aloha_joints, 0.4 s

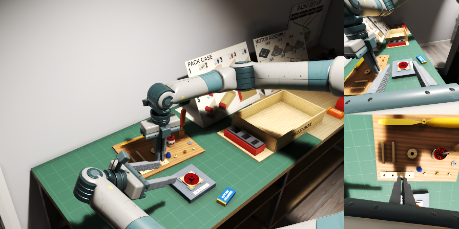R joints 67 26 -75 82 -111 92 97, 674 -153 57, -1 0 -100, -70 -72 0, 5. L joints 49 10 -32 59 -80 104 -85, 610 -9 137, -49 -79 -37, -85 53 0, 70. Torso joints 748. Base. Camera 392 681 835, 23 -80 -56, -95 -31 5
[0.862, 0.179, -0.553, 1.026, -1.397, 1.809, -1.482, 0.54, 1.177, 0.460, -1.301, 1.431, -1.930, 1.605, 1.689, 0.04, 0.748, 0.000, 0.000, 0.000]

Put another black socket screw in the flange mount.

[0.862, 0.179, -0.553, 1.026, -1.397, 1.809, -1.482, 0.54, 1.172, 0.519, -1.336, 1.637, -1.906, 1.622, 1.499, 0.04, 0.748, 0.000, 0.000, 0.000]
